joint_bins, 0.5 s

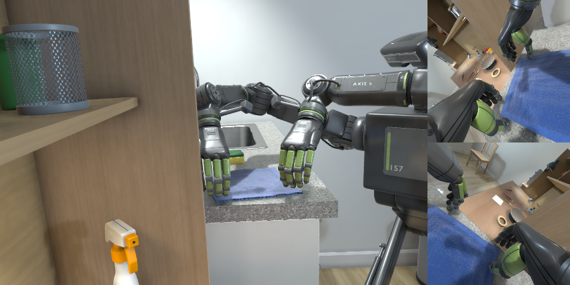R joints -55 136 59 65 137 -65 -40, 586 -282 34, 1 1 -100, 63 78 2, 40, tips 15 19 125, 21 74 125, 4 75 125, -12 76 122, -28 77 109. L joints 121 -13 -94 73 83 -90 93, 457 -169 38, 4 0 -100, -99 -12 -4, 40, tips 15 -19 125, 21 -74 125, 4 -74 125, -12 -75 122, -28 -77 109. Torso joints 220. Camera 1102 219 299, -69 -69 -22, -69 72 -6

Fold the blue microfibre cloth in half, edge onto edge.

124 127 126 135 126 138 131 108 128 128 128 128 128 128 128 128 128 128 128 128 128 128 128 121 125 124 129 123 132 133 108 128 128 128 128 128 128 128 128 128 128 128 128 128 128 128 128
